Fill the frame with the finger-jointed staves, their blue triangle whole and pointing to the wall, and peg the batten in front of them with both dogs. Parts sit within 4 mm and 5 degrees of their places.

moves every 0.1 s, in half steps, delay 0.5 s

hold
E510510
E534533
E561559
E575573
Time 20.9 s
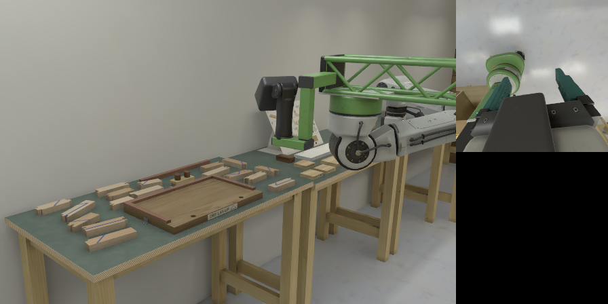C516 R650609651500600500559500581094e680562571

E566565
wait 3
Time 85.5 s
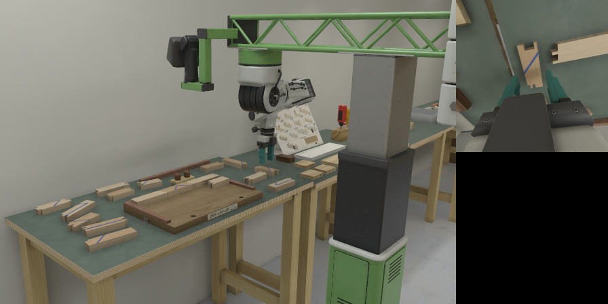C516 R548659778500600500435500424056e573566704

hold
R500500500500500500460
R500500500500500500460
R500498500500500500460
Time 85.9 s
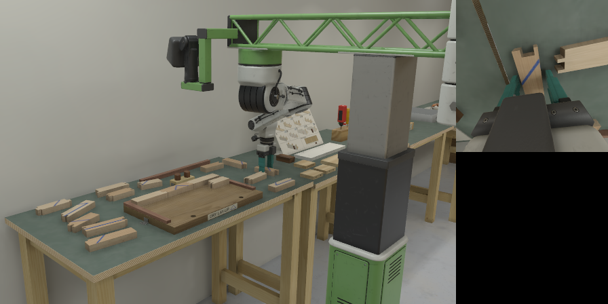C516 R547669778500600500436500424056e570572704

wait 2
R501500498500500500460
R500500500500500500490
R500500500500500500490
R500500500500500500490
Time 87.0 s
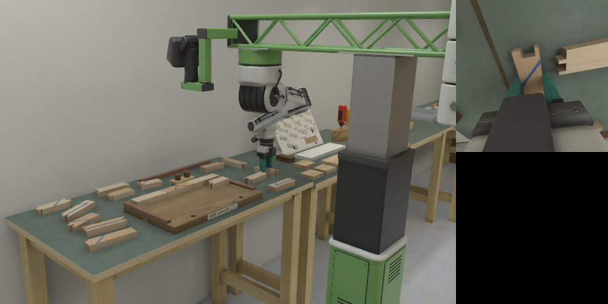C516 R548669778500600500436500424041e570572704

R500478500e507478500
R499452497
R498428496
R492418490500498500500
R482434480500490500500e522444490
R471456466500476500500
R459474455500454500500
R451484445499436502500
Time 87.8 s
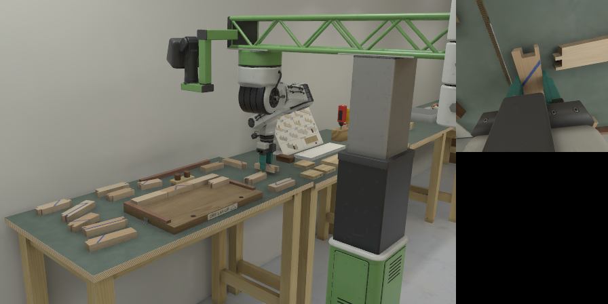C516 R547660778500600500436500424041e573565704

R451492442499426502500
R454496444500422500500e509482493
R455498450500422500500e500482500
R457500451498422499500e501488498
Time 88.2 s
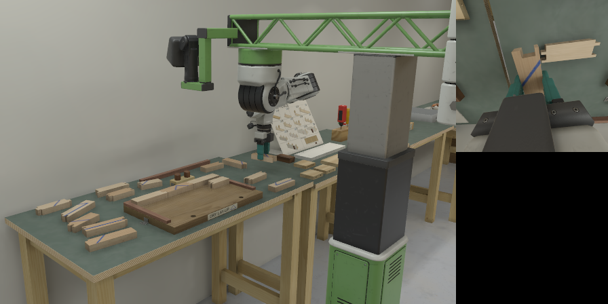C516 R542650771500600501451501413041e578555701

R461498453500422500500e500490500
R461500453500422500500
R461498456500422500500
R462500459500422500500e492494505
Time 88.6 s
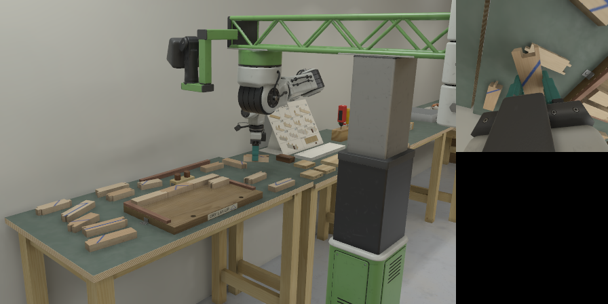C516 R531649759500600501506501400041e581552700

R464500460500422500500e489492507
R465498458497422501500e489492507
R466498459497422501500e489492507
R465500461500422500500e486490508
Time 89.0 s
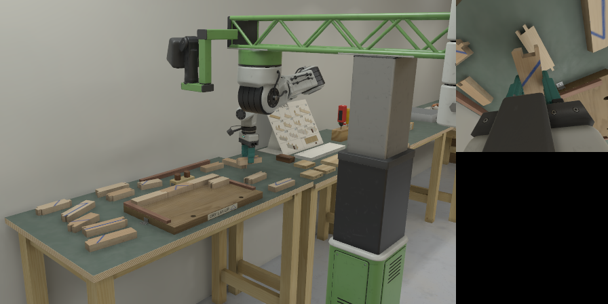C516 R523649749500600500560500420041e581550700

R465500461502422501500e486490508
R465498458500422500500e486490508
R465498461500422500500e482488510
R465500461500422500500e479488511
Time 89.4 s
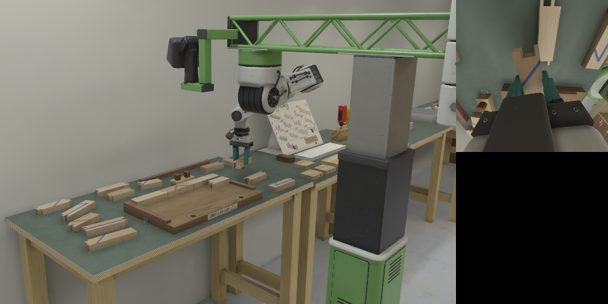C516 R515649741500600499594500466041e579548701

R465498461500422500500e479488511
R465500458500422500500e473490514
R464498460500422500500e473488514
R465498458500422500500e468490514
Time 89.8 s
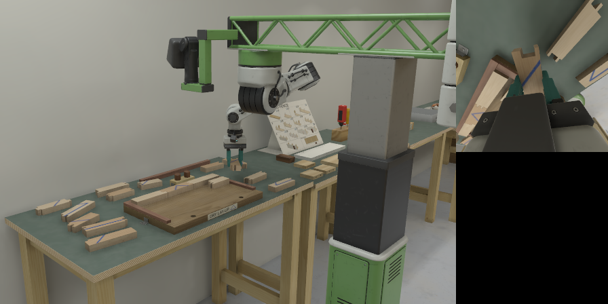C516 R507649732500600500597500524041e575546703

R463500457500422500500e466490514
R463498457500422500500e463490515
R461498456500422500500e460490516
R459500455500422500500e457490517
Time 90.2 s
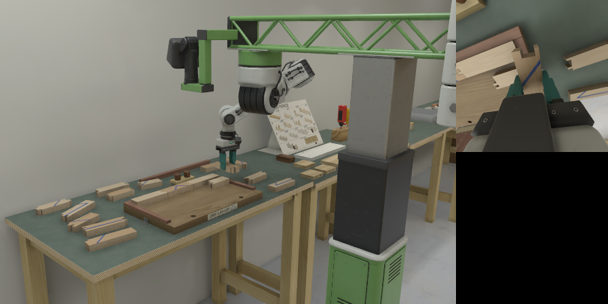C516 R500649724500600500568500574041e570544706

R457500451500422500500e450492517
R456500448500422500500e450490517
R455500447499422502500
R451504445499424502500
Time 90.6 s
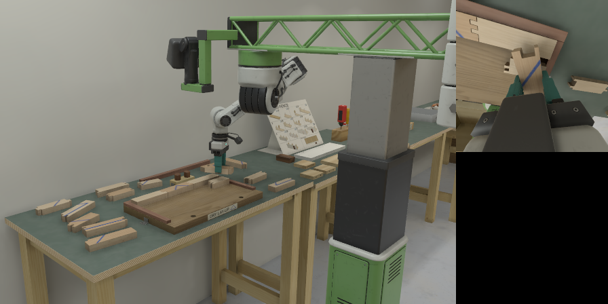C516 R492649714500600500516500599041e562542709

R455512447500434500500
R461518453500448500500
R475522471500470500500
R491522488500488500500
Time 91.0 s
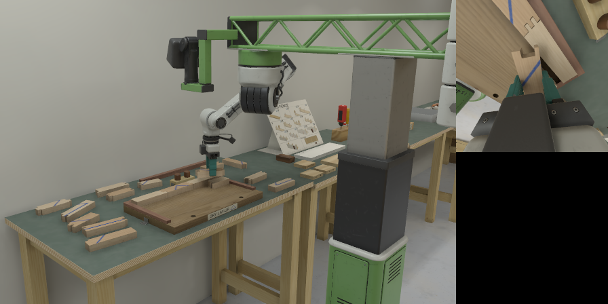C516 R482649704500600500458500591041e551540712

R499512497
R500504500
hold
hold
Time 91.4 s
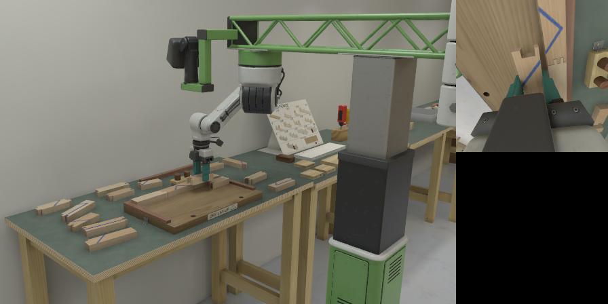C516 R474653694500600500427500569041e540544715

hold
hold
hold
hold
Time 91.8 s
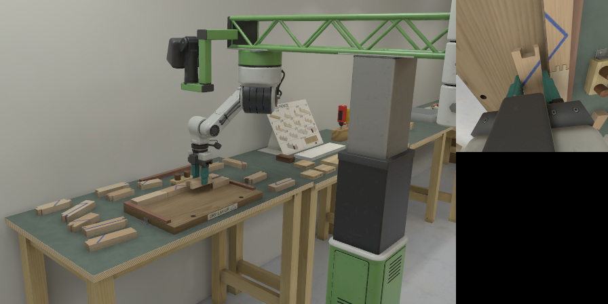C516 R474655694500600500426500568041e540546716

R502498501
R506498506
R508500507
R508502507e503490499
R506502506e498492499
R502504504e500502500
R500508500
R500510500
R502508501
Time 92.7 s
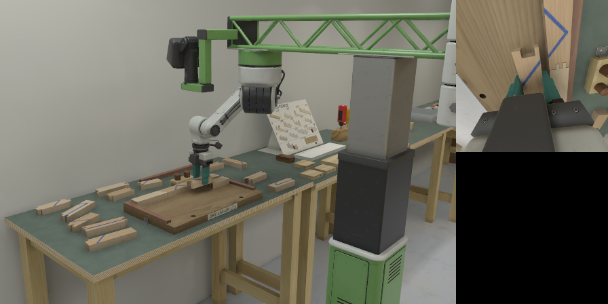C516 R475655695500600500426500568041e541545715

R503506502e510518499
R503504499e517526499
R503504499e517524499
R502504501e513520498
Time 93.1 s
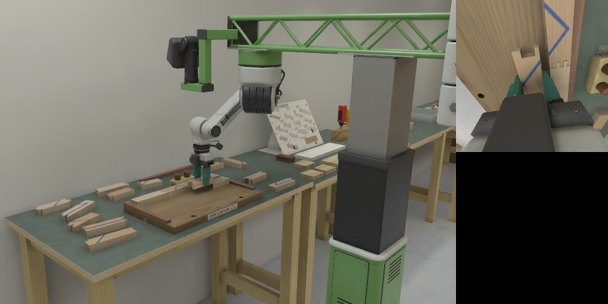C516 R475656696500600500426500568041e541546715

R500508500e503516499
R500510500
R500512500
R500512500
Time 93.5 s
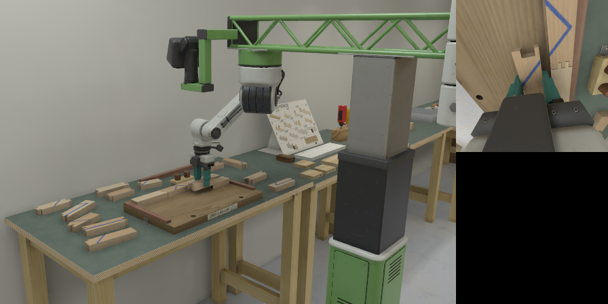C516 R476657696500600500426500568041e544550715

R500510500
R500508500500500500510
R500504500500500500506
hold
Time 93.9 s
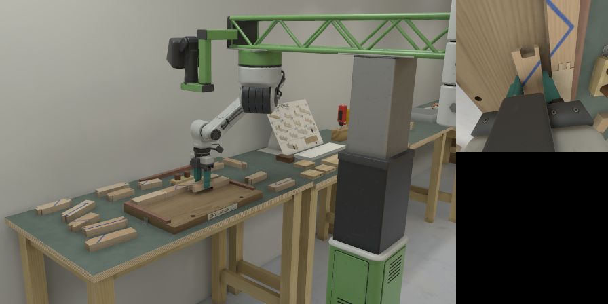C516 R476659696500600500426500568041e544553715

hold
hold
hold
hold
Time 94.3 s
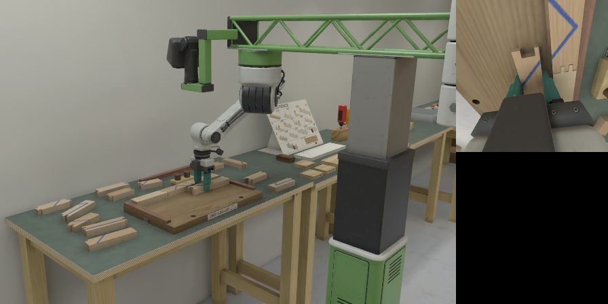C516 R476662696500600500426500568041e544555715

hold
hold
hold
R501478498
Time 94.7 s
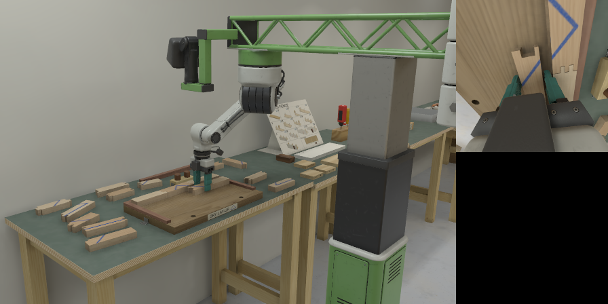C516 R476662696500600500426500568047e544555715

R499458497
R490448494
R473450486500504500509
R452462476500520500500
R432476466500536500500e437508509
R412488457500554500500e415524510
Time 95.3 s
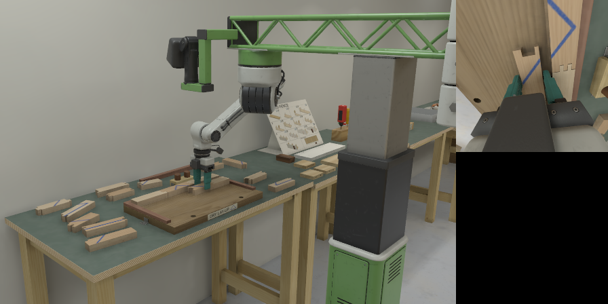C516 R476657696500600500426500568047e545551715

R402494450498568499500
R402498450498574499500
R407500453500576500500
R412500457500576500500e416540489
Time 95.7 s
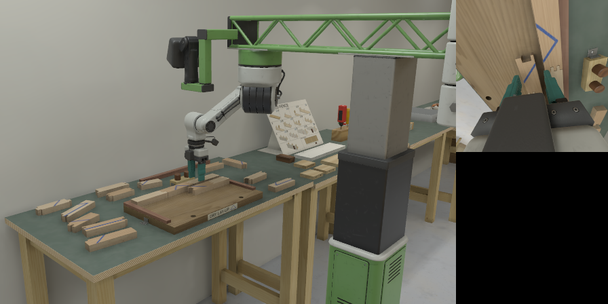C516 R466649691500600500437500577056e537548716

R416500457500576500500e414532484
R418500458500576500500
R420498459500576500500
R420498462500576500500
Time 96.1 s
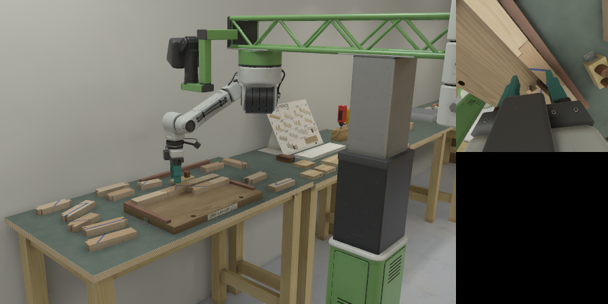C516 R445649681500600500484500599056e517558716

R423500461500576500500e430528470
R423500461502574501500e427520466
R423500461502574501500e428520461
R421500460499576502500e430522458
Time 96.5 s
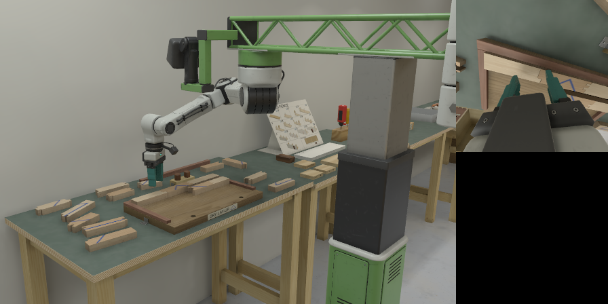C516 R427649672501600500539500592056e499565712

R420498462499576502500
R419498461500576500500
R418500458500576500500
R415500456502576501500e430512435
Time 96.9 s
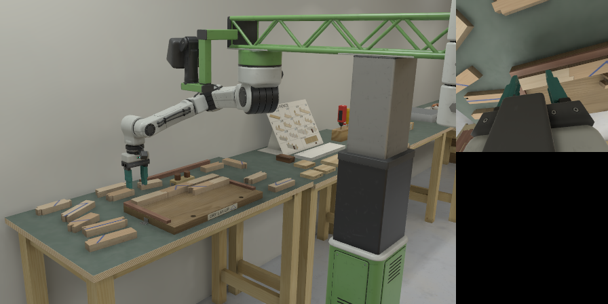C516 R411649663501600500582499557056e483571705

R410500456502574501500e426506425
R403498451502572501500e425500415
R403502451499570502500e425502406
R412506457501558503500
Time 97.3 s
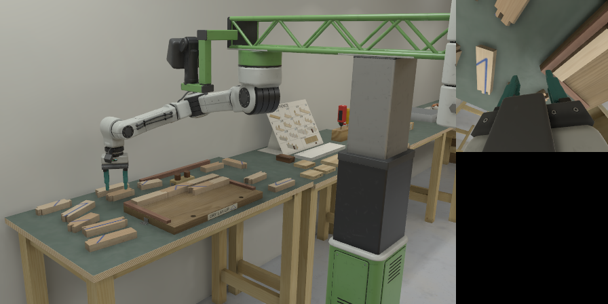C516 R393649655501600499600499504056e468575694

R427512466502544501500
R453518477502526501500
R476520490501512503500
R491512499
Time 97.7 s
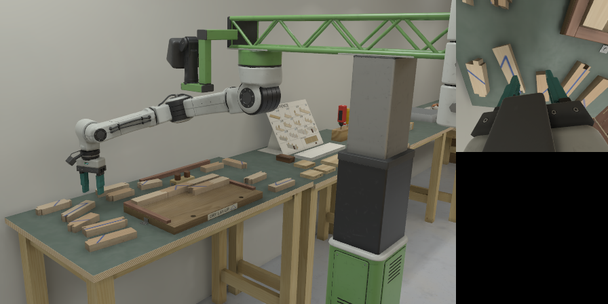C516 R373649645501600499588499452056e452576675

hold
hold
hold
hold
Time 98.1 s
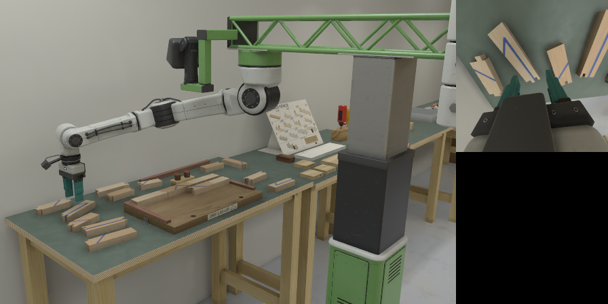C516 R362653639500600500575500434056e444578660

B504501500
B510502500
B517504500
B522505500
B527506500
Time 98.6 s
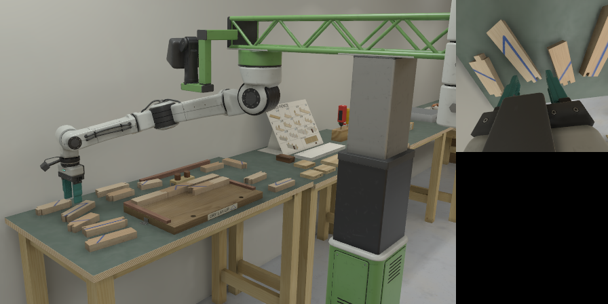C516 R362653639500600500575500434056e444578660

B530507500
B532508500
B532508500
B531507500
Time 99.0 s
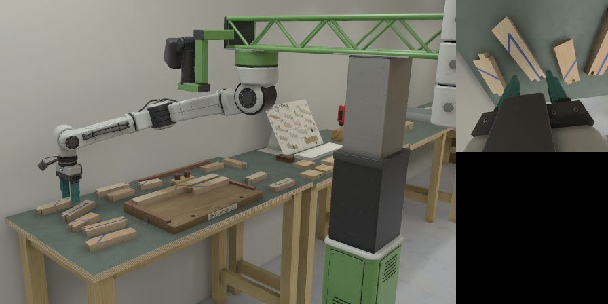C516 R357653642500600500575500434056e438578664

B528506500
B523506499
B517505499
B511503500
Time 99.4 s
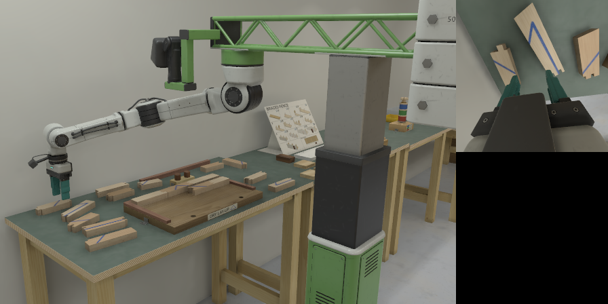C516 R345653649500600500575500434056e426578671

hold
hold
hold
hold
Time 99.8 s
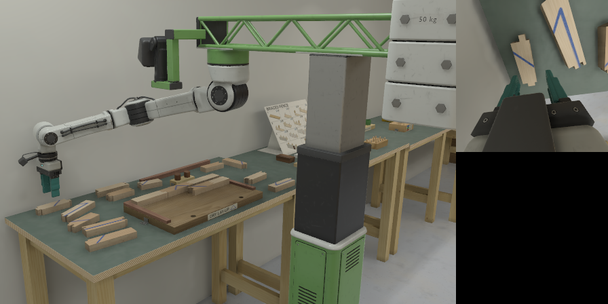C516 R335653655500600500575500433056e416578676

hold
hold
R502522501
R503544499
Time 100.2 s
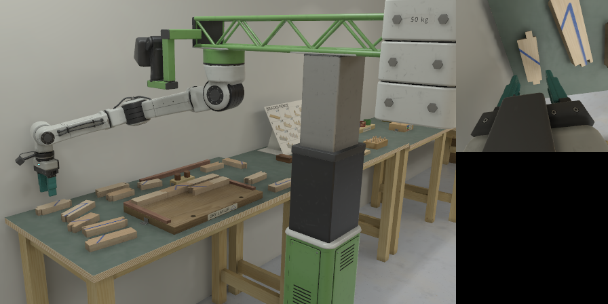C516 R333653656500600500575500434056e415578677

R503558499
R500556500
R500548500
R500534500
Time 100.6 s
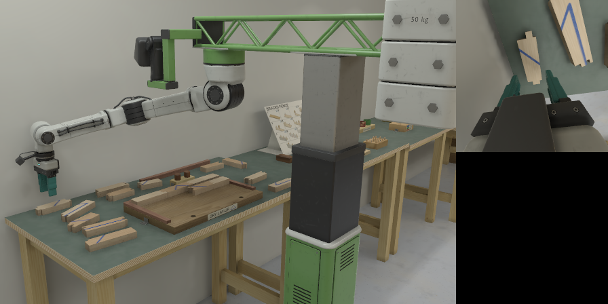C516 R333655656500600500575500433056e415579676

R500518500
hold
hold
R500500500500500500460
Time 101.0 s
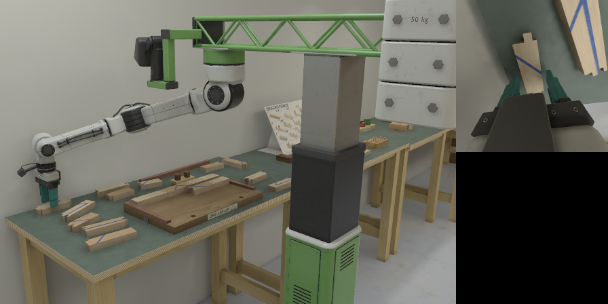C516 R333666656500600500575500434056e415586671

R502500501500500500460
R501498498500500500460
R500498500
hold
R502500501500500500460
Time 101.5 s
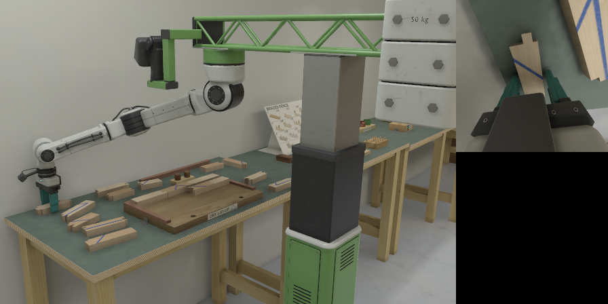C516 R333669656500600500575500433056e415587670

R500500500500500500460
R500500500500500500490
R500500500500500500490
R503500499500500500490
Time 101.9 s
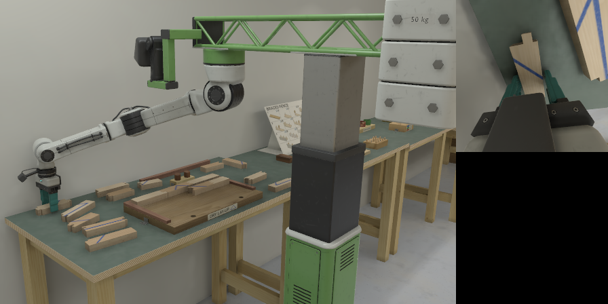C516 R333669656500600500575500433042e415587670

hold
R500500500
hold
hold
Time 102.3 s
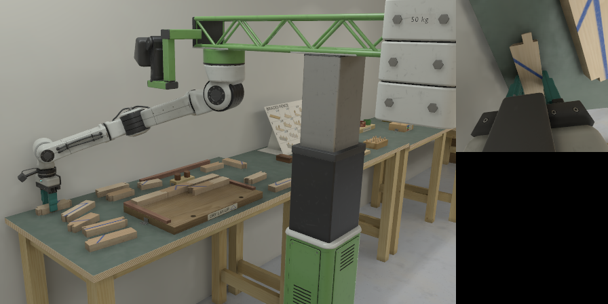C516 R333669656500600500575500433041e415587670

hold
R500484500e498486511
R500466500
R500444500
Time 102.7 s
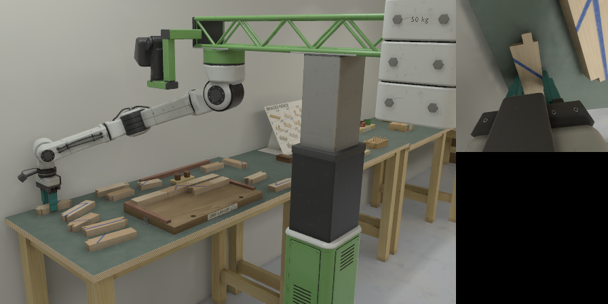C516 R333669656500600500575500433041e415587670

R502432501
R500430500
R500440500
R500456500e497474512
R502472501
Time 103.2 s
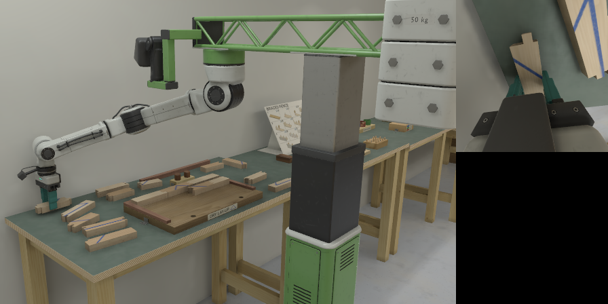C516 R333664656500600500575500433041e415583674

hold
hold
R500498500
hold
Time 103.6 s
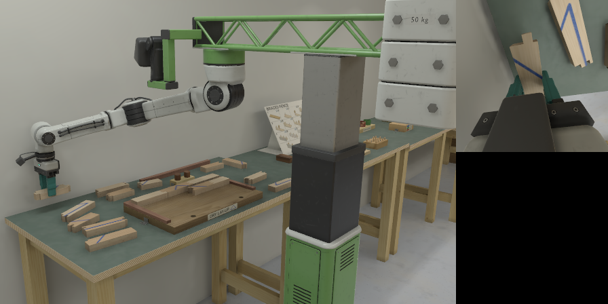C516 R333651656499600500575500433041e416577678

hold
hold
B499498500
B497493500
B493486500
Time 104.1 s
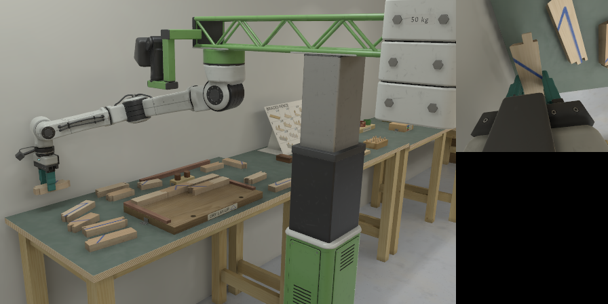C516 R333648656500600500575500433041e416576679

B490478499
B487471499
B484466499
B481460499
B479456499
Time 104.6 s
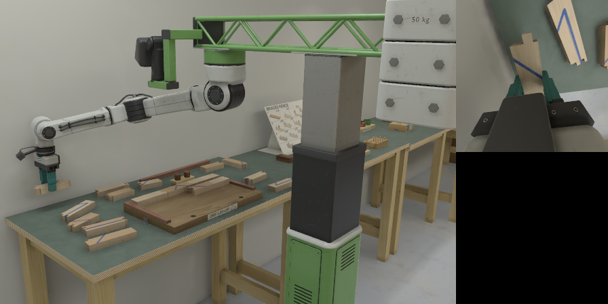C516 R335649657500600500575500433041e419576680

B477452498
B476450498
B476449499
B476449499
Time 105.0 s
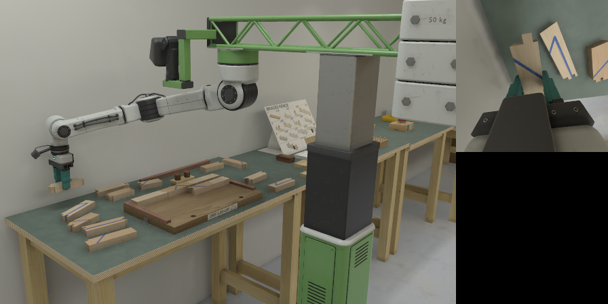C516 R350649663500600500574500433041e435576687

B476450498
B477452498
B479455499
B481460499
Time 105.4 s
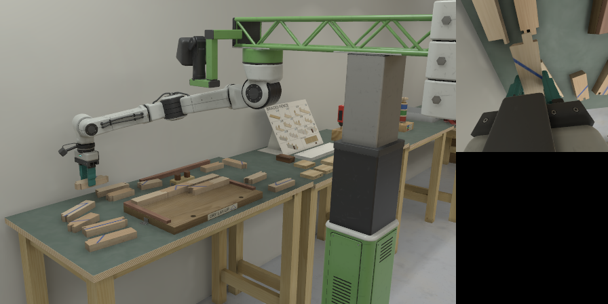C516 R373648673500600500574500433041e458576696

B484465499
B487471499
B489478499
B493485499
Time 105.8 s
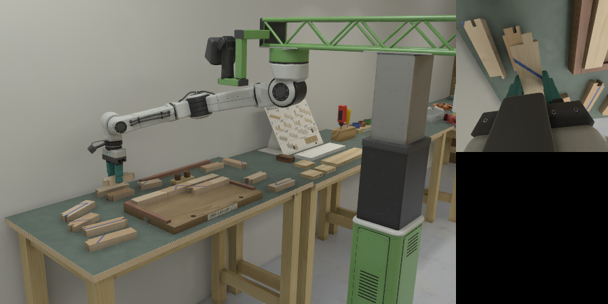C516 R396648683500600500574500433041e481576705

B497492500
hold
hold
hold
